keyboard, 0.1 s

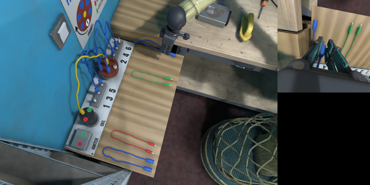R 157 843 566, -3 100 2, -42 0 -91, 17. Camera 953, 2 93 36, 100 -2 0

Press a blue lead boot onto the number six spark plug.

> a9 r6 w1 i3 e1 j6 x17
